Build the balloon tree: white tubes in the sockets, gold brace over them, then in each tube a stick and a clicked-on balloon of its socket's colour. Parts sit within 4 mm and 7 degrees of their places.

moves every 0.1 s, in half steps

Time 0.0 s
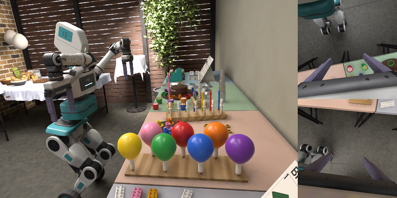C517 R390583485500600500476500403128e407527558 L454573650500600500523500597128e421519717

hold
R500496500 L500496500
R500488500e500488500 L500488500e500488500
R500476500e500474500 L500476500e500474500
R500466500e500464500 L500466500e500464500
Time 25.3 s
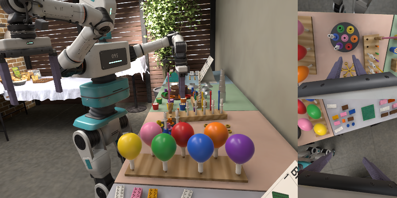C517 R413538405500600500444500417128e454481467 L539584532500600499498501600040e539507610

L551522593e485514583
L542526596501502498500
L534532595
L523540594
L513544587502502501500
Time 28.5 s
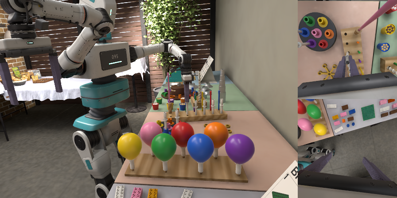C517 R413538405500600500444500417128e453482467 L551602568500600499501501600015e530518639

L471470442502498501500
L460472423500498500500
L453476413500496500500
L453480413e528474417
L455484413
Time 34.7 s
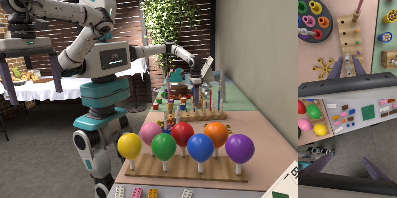C517 R413538405500600500444500417128e454482467 L566611570500600500501500600040e534520634

L500528500
L498512499
L501502498
hold
hold
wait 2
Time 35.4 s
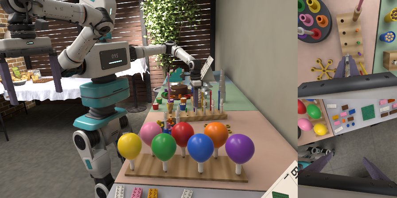C517 R413538405500600500444500417128e454482467 L566613570500600500501500600014e534521634

L500488500
L500472500
L500458500
L496454501
L479462499
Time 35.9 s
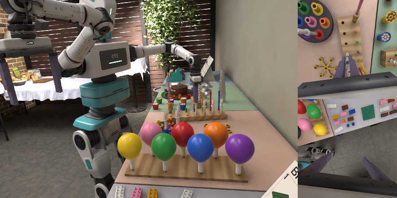C517 R413538405500600500444500417128e454482467 L566605570500600499501501600014e533519635

L459474497e492486512
L432478490502498501500
L408478478
L398480466499498502500
L399482454499498502500
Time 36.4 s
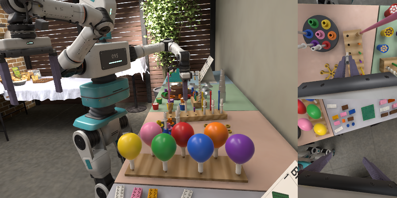C517 R413538405500600500444500417128e453482467 L546599566500600500500500600014e531517638

L408484442501498503500
L413486431501498503500e530476430
L423490422e531472413
L432490414499498502500
L444494410
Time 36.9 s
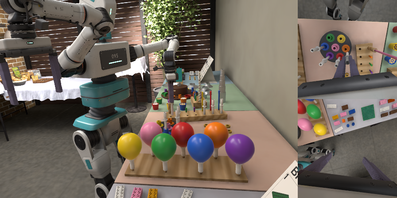C517 R413538405500600500444500417128e454482467 L524595547500600501498499600014e539511618

L458498412497498501500
L473504428497498501500
L485510451497498501500
L494514475
L500516494
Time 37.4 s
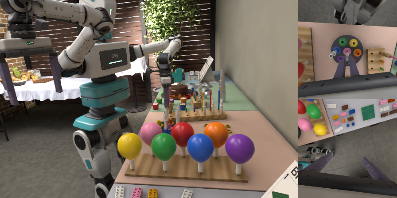C517 R413538405500600500444500417128e454482467 L517597530499600500496500600014e541511599

L502514501
L502510501
hold
L500502500
hold
hold
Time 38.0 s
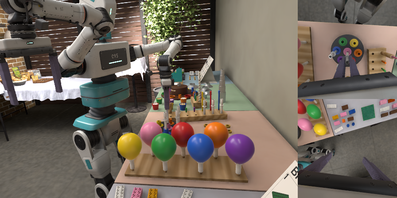C517 R413538405500600500444500417128e453482467 L517599530499600500496500600014e541512599

L499510502e499500496
L499520502e500504494
L500526500e501508492
L500526500
L499530502
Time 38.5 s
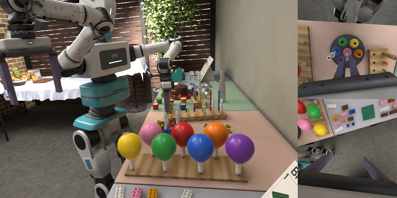C517 R413538405500600500444500417128e454481467 L517603530499600500497500600014e541513598

L499536502
L499534504
L499528504502500501500
L499512504
L499502502500500500500
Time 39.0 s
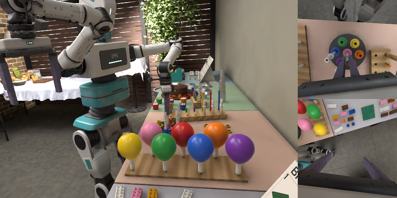C517 R412538405500600500444500417128e454482467 L517608530499600500497500600014e542516597

L499500502
hold
L500500500
hold
L500500500500500500525
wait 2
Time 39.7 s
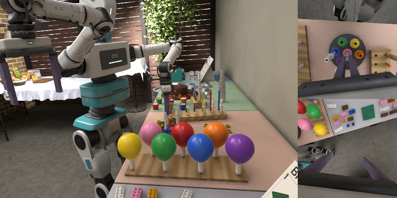C517 R413538405500600500444500417128e454482467 L517608530499600499496501600014e542516598

hold
hold
hold
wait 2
L502480501
L506456500
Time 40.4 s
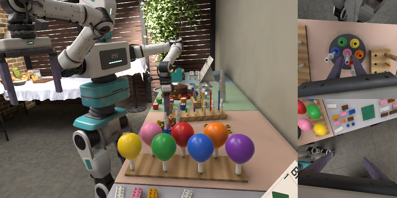C517 R413538405500600500444500417128e454482467 L517606530499600499496501600039e541515598

L523430499
L544418502502502501500
L570426506
L589444513
L600468523500502500500e494490536
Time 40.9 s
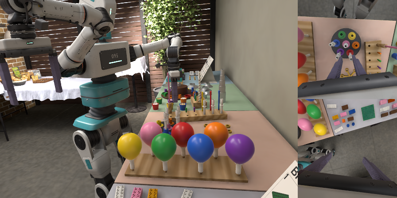C517 R413538405500600500444500417128e454482467 L531588532499600500497500600039e540509606

L603486532
L602502542501502498500
L599512550
L592520558
L586524565501502498500
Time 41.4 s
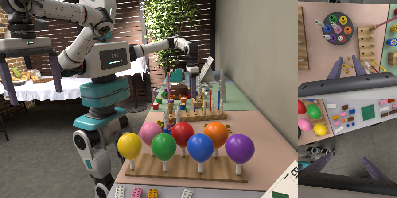C517 R413538405500600500444500417128e453482467 L556587542499600500499500600039e539512616

L580528571
L571532577e492516537
L564534580501502498500e489512539
L554534577
L538532563
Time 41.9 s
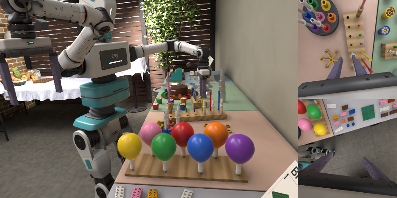C517 R413538405500600500444500417128e453482467 L576596562499600500501500600039e537516626

L522528543
L509522522
L502520507
L500514500
L501508498
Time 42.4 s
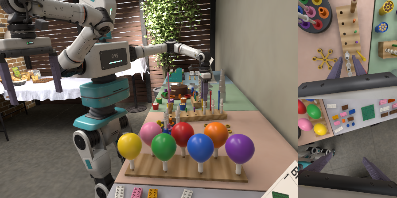C517 R413538405500600500444500417128e453482467 L580603570500600500501500600039e536519629

L501504498
hold
hold
L500518500
L500536500500502500500
